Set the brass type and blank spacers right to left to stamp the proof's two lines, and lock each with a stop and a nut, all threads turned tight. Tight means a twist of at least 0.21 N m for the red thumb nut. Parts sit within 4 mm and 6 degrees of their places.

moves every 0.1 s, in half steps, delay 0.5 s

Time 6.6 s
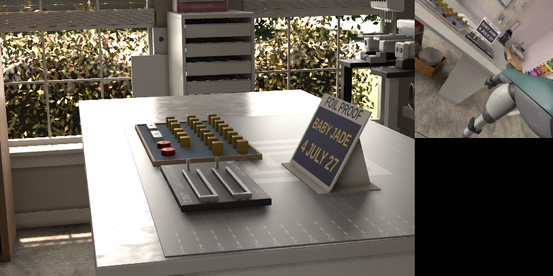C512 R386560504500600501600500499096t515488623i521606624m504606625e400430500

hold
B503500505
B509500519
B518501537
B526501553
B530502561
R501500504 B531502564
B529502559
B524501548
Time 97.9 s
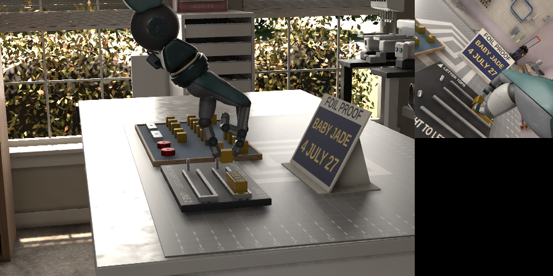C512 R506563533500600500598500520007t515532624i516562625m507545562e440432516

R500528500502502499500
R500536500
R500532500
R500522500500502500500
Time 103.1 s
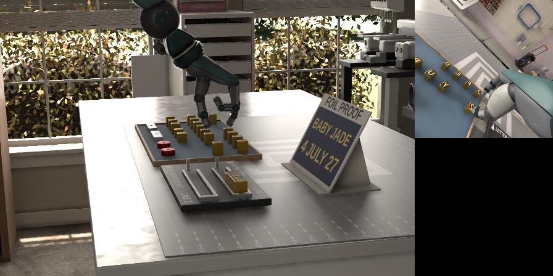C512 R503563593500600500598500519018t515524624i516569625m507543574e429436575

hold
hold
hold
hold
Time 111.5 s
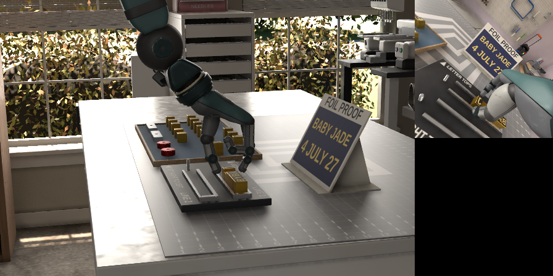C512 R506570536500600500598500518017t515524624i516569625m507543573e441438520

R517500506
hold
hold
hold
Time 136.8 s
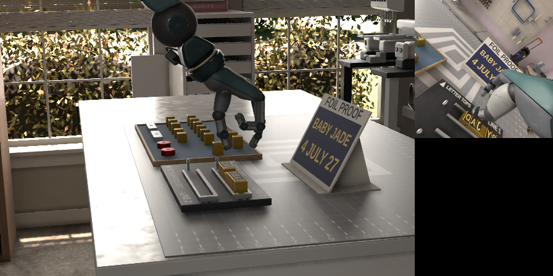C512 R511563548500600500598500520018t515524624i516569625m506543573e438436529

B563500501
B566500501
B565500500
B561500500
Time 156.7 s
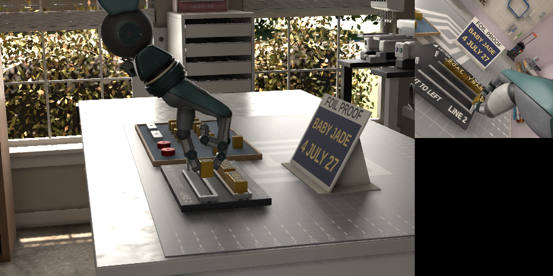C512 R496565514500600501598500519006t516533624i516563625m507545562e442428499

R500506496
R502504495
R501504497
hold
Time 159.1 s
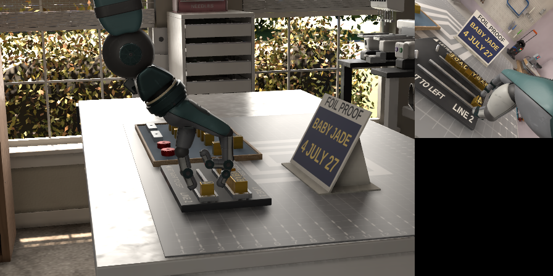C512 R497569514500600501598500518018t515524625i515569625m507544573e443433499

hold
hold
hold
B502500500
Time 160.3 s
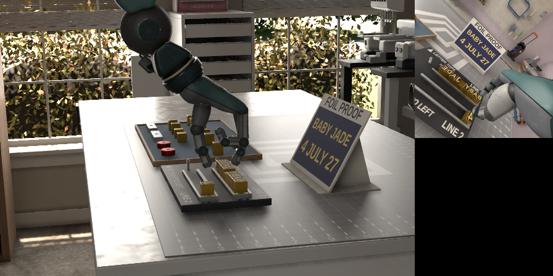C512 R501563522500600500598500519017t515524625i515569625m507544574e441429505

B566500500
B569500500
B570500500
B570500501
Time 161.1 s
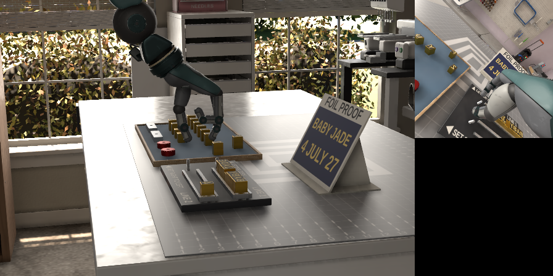C512 R491563574500600500598500519017t515524625i515569625m507544574e432429555

B551500501
B544500500
B536500500
B527500500
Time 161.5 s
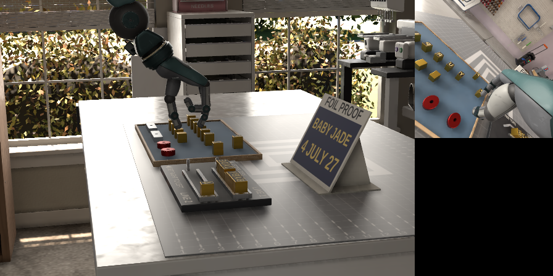C512 R486563599500600500598500519017t515524625i515569625m507544574e426429583

B518500500
B509500500
hold
hold
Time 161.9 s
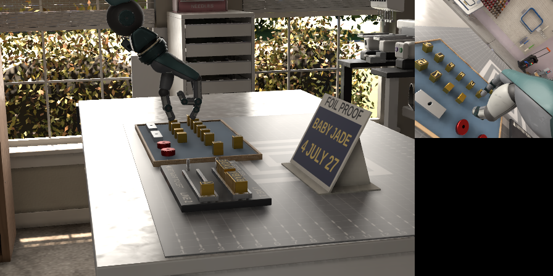C512 R482563620500600500598500519017t515524625i515569625m507544574e422429602

hold
hold
R503516501
R506532498
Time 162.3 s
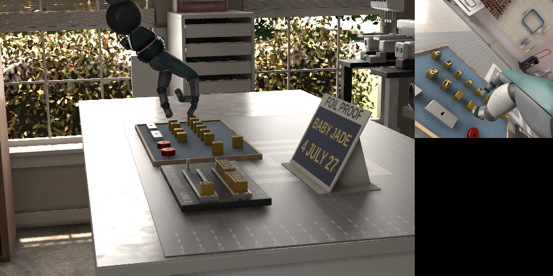C512 R482563623500600500598500519017t515524625i515569625m507544574e421429607

R505544496
R501544497t500501500
R500534500t501505499i501496499m500500499
R500520500t500505500i500496500m499500500
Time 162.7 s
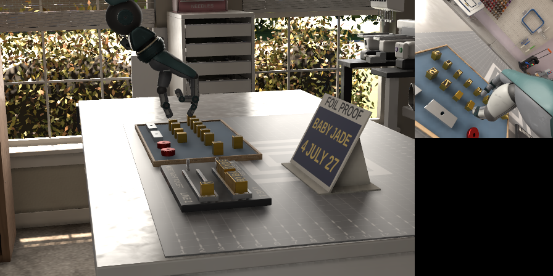C512 R482565623500600500598500519017t515524625i515569625m507544574e422430607

R500510500t500505500
R500506500t500503500i500498500
Rt500504500i500496500
Rt500504500
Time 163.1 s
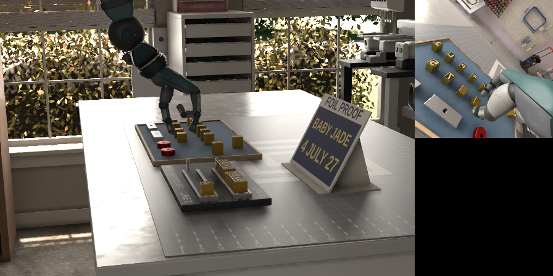C512 R482573622499600500598501519016t515525624i515569625m507544574e423438607

Rt500504500i500496500
Rt500502499i500498499
Rt500507498i501493498m500500498
Rt501511496i502489496m501500497
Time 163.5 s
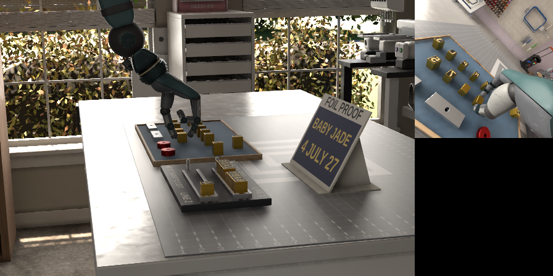C512 R483575622500600500598500519009t515530624i515565625m506543574e424440607

R500498500t501512496i502488496
R500488500t501512496m500500497
R499474498i501489497m500500497
R493456499m500500497
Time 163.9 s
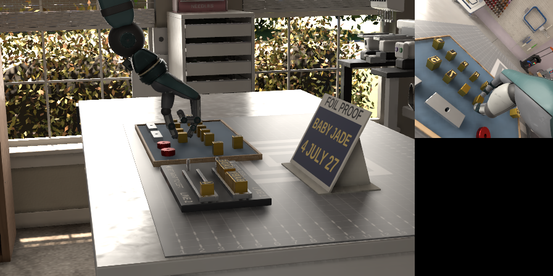C512 R483575622500600500598500519007t515532624i515563625m506544574e424440607

R485446500m500500497
R470456499500498500500
R458476497m500500497
R471490498
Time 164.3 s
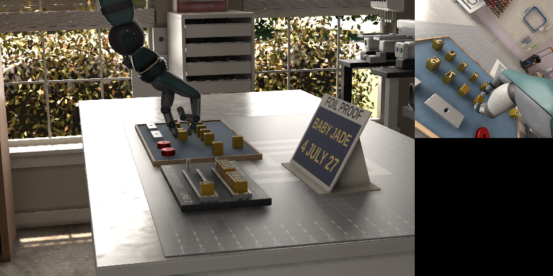C512 R482571622500600500598500519005t515533624i516563625m506544569e423437607

R489498500m500500497
hold
hold
Rt501511497m500501499
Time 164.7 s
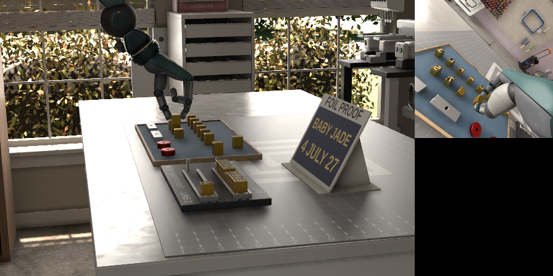C512 R476563622500600500598500520005t515533624i515563625m507544566e421428607

B495500500
B486500500
B476500500
B467500500
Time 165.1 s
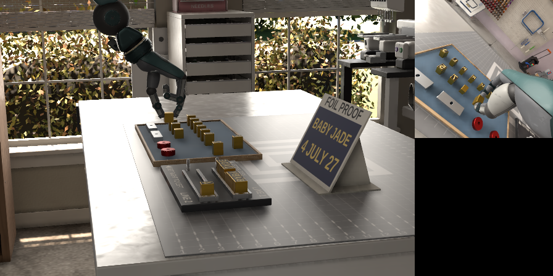C512 R475563622500600500598500520005t515533624i515563625m507544564e421427607

B458500500
B451500500
B444500500
B439500500
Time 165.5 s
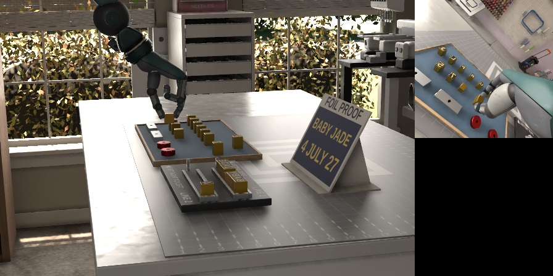C512 R477563615500600500598500520006t515533624i515563625m507545563e422427602

B434500500
B432500500
B430500500
B431500500
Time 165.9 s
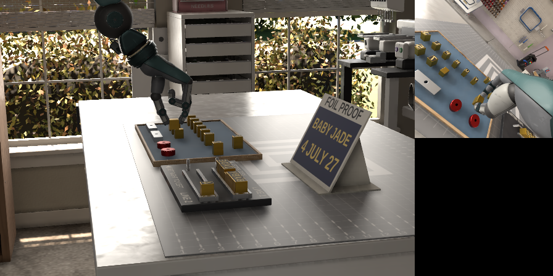C512 R480563597500600500598500520006t515533624i515563625m507545563e426427582

B432500500
B435500500
B439500500
B446500500
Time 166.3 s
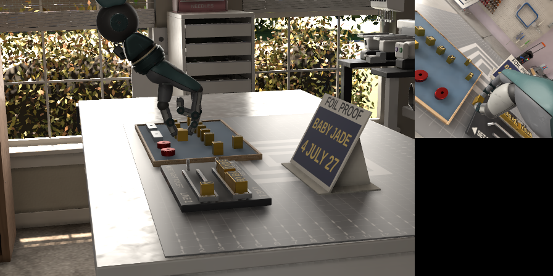C512 R486563568500600500598500520006t515533624i515563625m507545563e431427553

B452500500
B460500500
B469500500
B478500500
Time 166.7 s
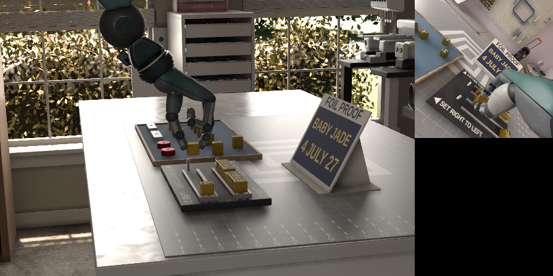C512 R491563540500600500598500520006t515533624i515563625m507545563e437427526

B488500500
hold
hold
R499506496 B500500500
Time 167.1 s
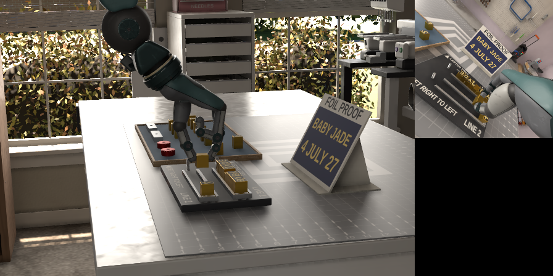C512 R495563522500600500598500520006t515533624i515563625m507545563e440427508

R499514487498500501500
R501528487
R500540494
R500536500499500498500
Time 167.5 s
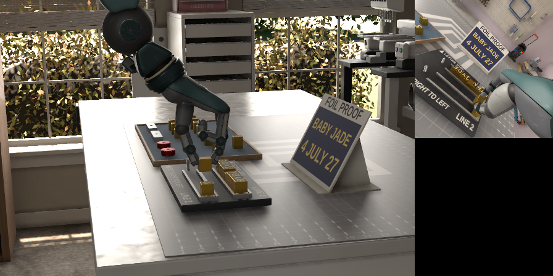C512 R495563520500600500598500520006t515533624i515563625m507545563e441427505

R500524500
R500512496
R500506494
R501504497
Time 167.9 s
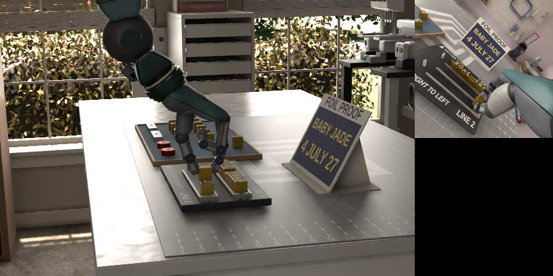C512 R495570518499600499598501520006t515533624i515563625m507545563e442432505

hold
R499502498
R499500498
hold
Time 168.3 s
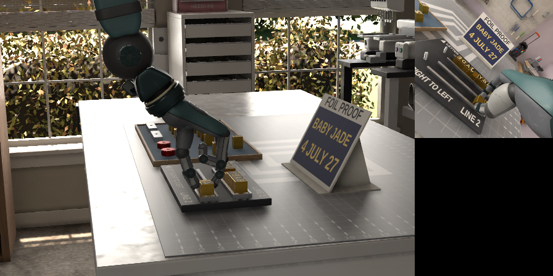C512 R496573518500600499598500520006t515533624i515563625m507545563e443435504

hold
Rt500509498i501491498
Rt500503499i500497499
R500502500t500499500i500501500
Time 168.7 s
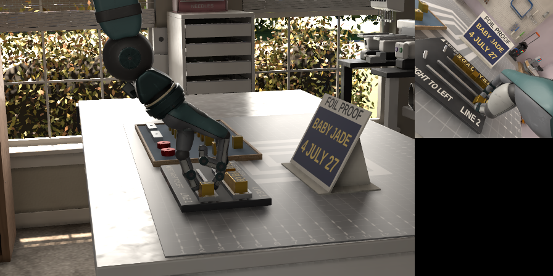C512 R495573517500600499598500520006t515533624i515563625m507545563e443436504

Rt500497500i500503500
Rt500495500i500505500
Rt500493500i500506500m500500502
Ri500503500m500498507
Rt500497500m500498508
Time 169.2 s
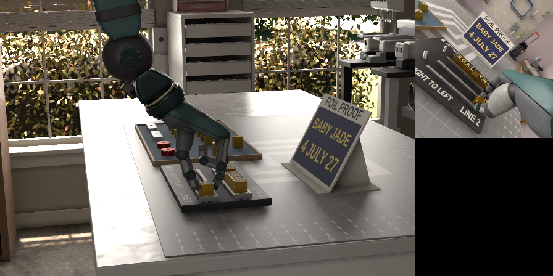C512 R495573517500600499598500520008t515531624i515564625m507545563e443436504

Rm500499507
R500498500m500501505
R500494500m500500502
R500484500m500501502
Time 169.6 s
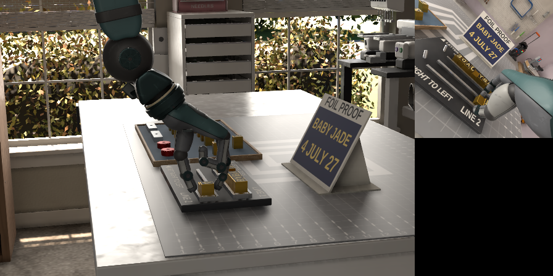C512 R496573517500600499598500520017t515525624i515569625m507544566e443436504

R501472502
R512458504
R529454508
R554468517
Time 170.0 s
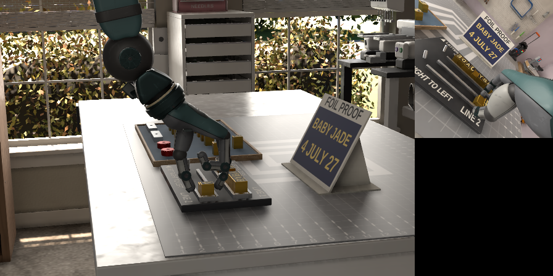C512 R496573517500600499598500520017t515524624i515569625m507543573e443436504

R576486523503500501500
R574498522
R561500519
R532500511
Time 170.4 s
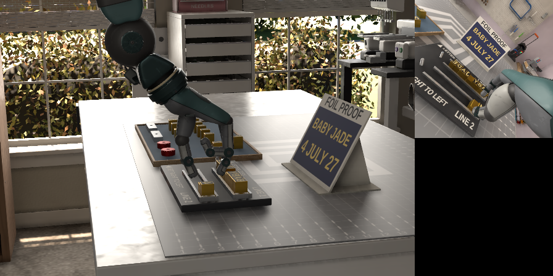C512 R500564519500600499598500520017t515524624i515569625m507544574e442429504

R510498503
hold
hold
hold
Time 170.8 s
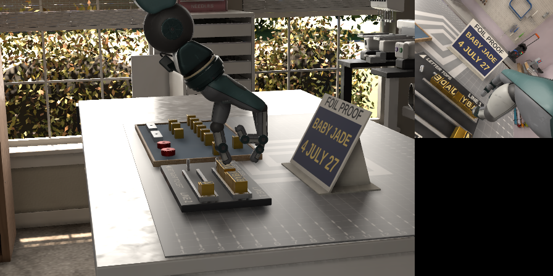C512 R513564523499600500598501520017t515524624i515569625m507544574e443434505

B504500500
B510500500
B518500500
B526500500
B533500500
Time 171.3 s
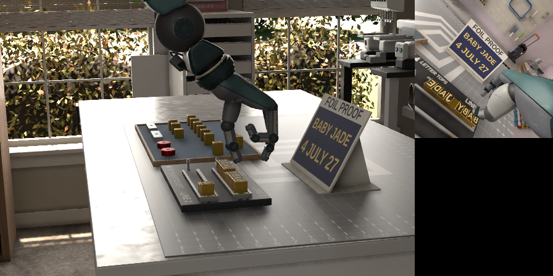C512 R515563523500600500598500520017t515524624i515569625m507544574e443435505

B539500500
B545500500
B552500500
B557500500
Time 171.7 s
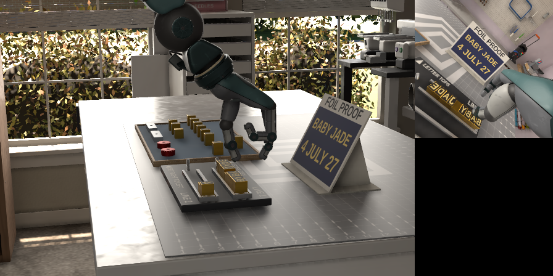C512 R513563530500600500598500520017t515524624i515569625m507544574e441435512

B561500500
B565500500
B568500500
B570500500
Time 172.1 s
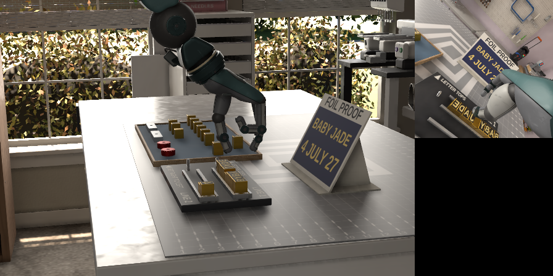C512 R510563546500600500598500520017t515524624i515569625m507544574e438435531

B572500500
B573500500
B573500500
B571500500
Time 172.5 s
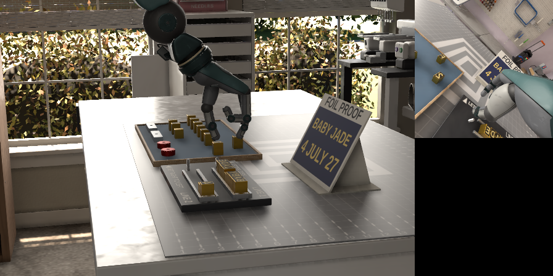C512 R505563572500600500598500520017t515524624i515569625m507544574e432435558

B570500499
B568500499
B565500500
B560500500
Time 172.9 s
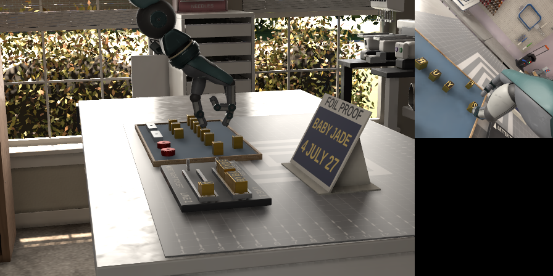C512 R498563607500600500598500520017t515524624i515569625m507544574e426435589

B556500500
B551500500
B545500500
B538500500
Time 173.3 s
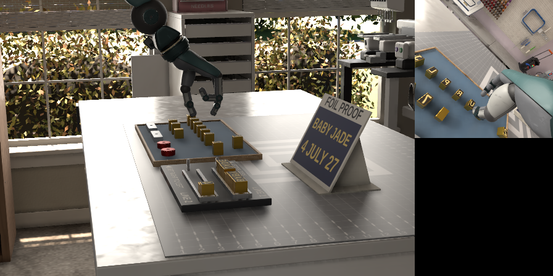C512 R493563632500600500598500519017t515524624i515569625m507544574e421435617

B532500500
B525500500
B518500500
B510500500
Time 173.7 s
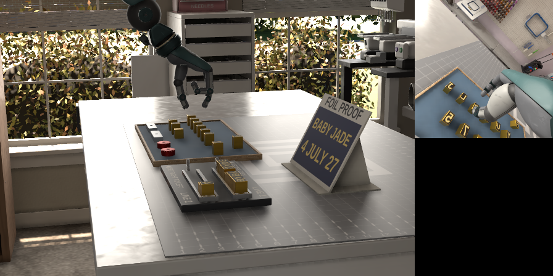C512 R489563655500600500598500520017t515524624i515569625m507544574e417435639

hold
hold
R502516495500500500500
R505532496
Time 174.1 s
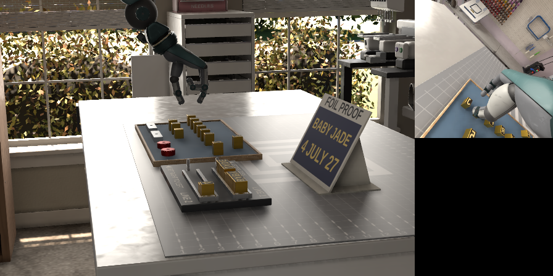C512 R486563668500600499598500519017t515524624i515569625m507544574e414435650

R503542497
R501544497
R499534498t500504499i500497499m500500499
R500520500t500504500i500496500m499500500
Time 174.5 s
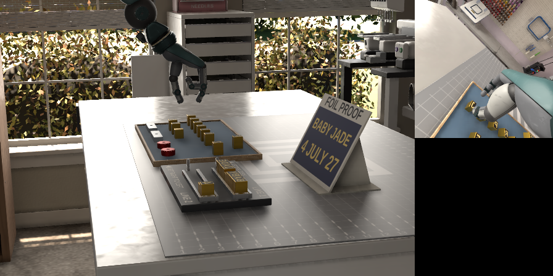C512 R486564669500600500598500519017t515524624i515569625m507544574e414436651

R500510500t500504500
R498508501t500503501
Rt500503500i500496500
Rt500504500i500496500
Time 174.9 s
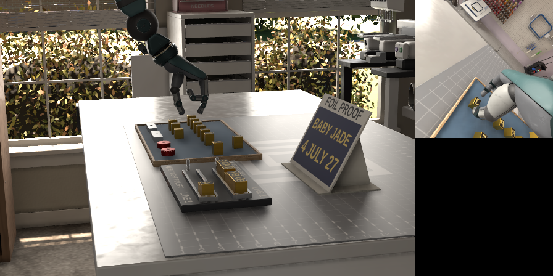C512 R487573668500600499598501519017t515524624i515569625m507544574e416444651

Rt500504500i500496500
Rt500499500i500499500
Rt500504499i500495499
Rt501509497i501491497m500500497
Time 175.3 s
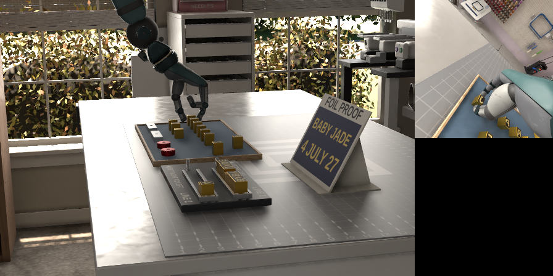C512 R487575668500600499598500519011t515529624i515566625m506544574e416446651

R500498500t501513496i502488496
R500486500m500500497
R497470499t501513496i502488496m500500497
R490452497m500500497
R477442496m500500497
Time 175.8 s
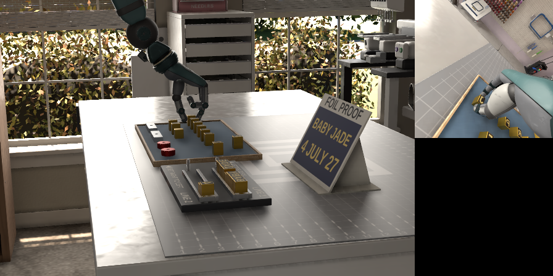C512 R487575668500600499598500519008t515531624i515562625m506544574e416446651

R446458494m500500497
R419480491
R419494491m500500497
R437500493
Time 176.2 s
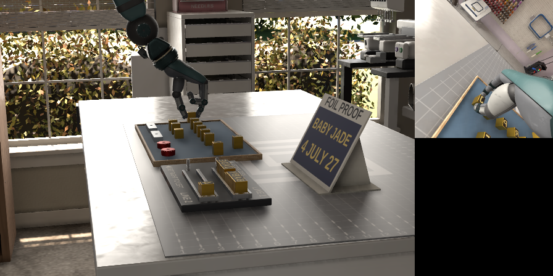C512 R486571668500600499598500519006t515532624i516562625m506544570e415440651

R464502497m500500497
hold
R498500501
hold
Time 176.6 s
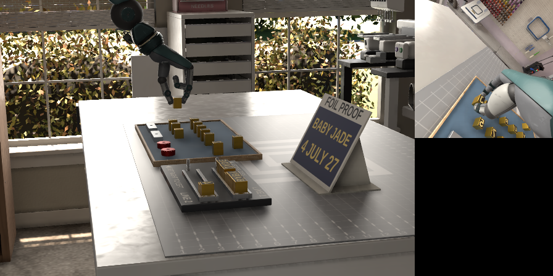C512 R474563666500600500598500520006t515532624i516562625m506544566e413428651

hold
hold
B499500500
B494500500
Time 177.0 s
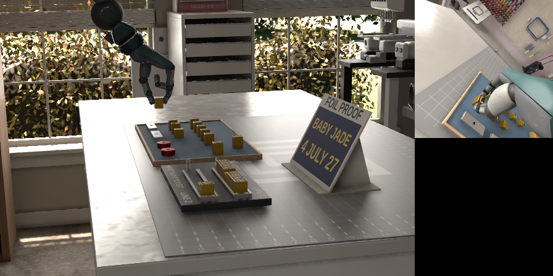C512 R467563666500600500598500520006t515532624i516562625m506544563e412427651

B486500500
B478500500
B470500500
B463500500
B457500500
B451500501
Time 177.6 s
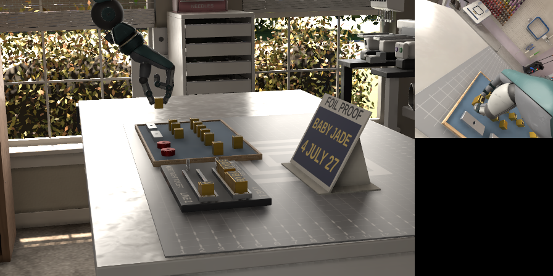C512 R467563665500600500598500520006t515532624i516562625m506544563e413427648

B445500501
B440500500
B436500500
B433500500
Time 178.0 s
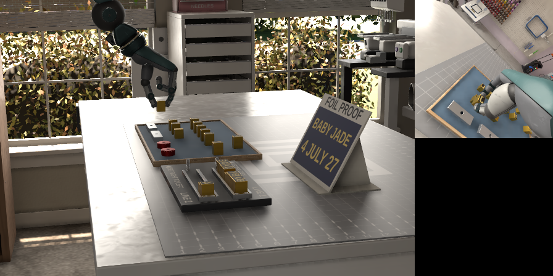C512 R471563648500600500598500520006t515532624i516562625m506544563e415427634

B431500501
B429500501
B427500501
B427500500
